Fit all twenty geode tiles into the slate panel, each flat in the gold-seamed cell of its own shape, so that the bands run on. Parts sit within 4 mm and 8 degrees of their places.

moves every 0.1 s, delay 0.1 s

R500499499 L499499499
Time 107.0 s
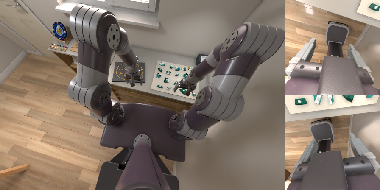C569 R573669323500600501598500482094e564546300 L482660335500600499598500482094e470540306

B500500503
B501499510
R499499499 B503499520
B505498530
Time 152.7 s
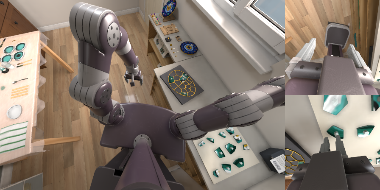C569 R643694291499600501529501404021e612576279 L482660335500600499598500482094e470540307

hold
hold
hold
R501506499
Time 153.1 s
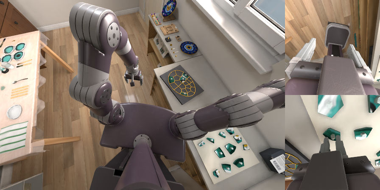C569 R644696290500600500529500404021e613577278 L482660335500600499598500482094e470540306

R501513499
R500514499
R500510499
R499505499
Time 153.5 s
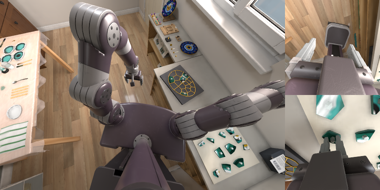C569 R644700290500600500529500404021e614581279 L482660335500600499598500482094e469540307

hold
hold
R499499499500499500479
hold
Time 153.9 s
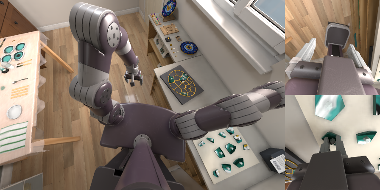C569 R644701289500600500529500404021e614582279 L482660335500600499598500482094e470540307

hold
hold
R499497500
R499487500
R499477500
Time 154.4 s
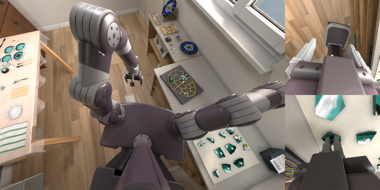C569 R644701289500600500529500404012e614582279 L482660335500600499598500482094e469540307

R497474501500496500500
R494476504500491500500
R490482510500483500500
R486488515501475501500
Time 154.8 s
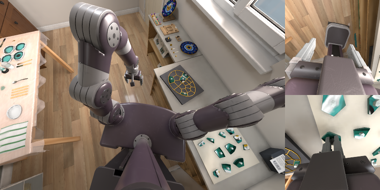C569 R643691291501600500538499407012e611574279 L482660335500600499598500482094e470540307

R482494519501470501500
R480497520500467500500e493494516 Le500500499
R480499520500466500500
R480499520501465500500
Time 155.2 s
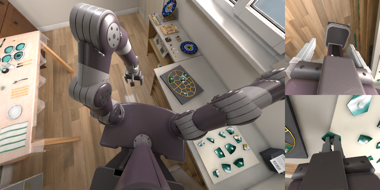C569 R636689299500600500574499433012e607571284 L482660335500600499598500482094e470540306

R480499520501465500500
R480498520500466500500
R480499520500466501500
R480499521501465501500
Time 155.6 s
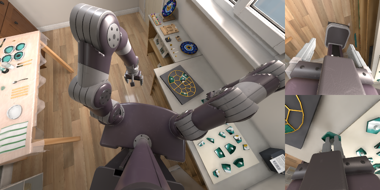C569 R628689308501600499597499477012e603569291 L482660335500600499598500482094e470540306

R480499520501465500500
R480499520501466500500
R480499520500466500500
R480498520500466501500
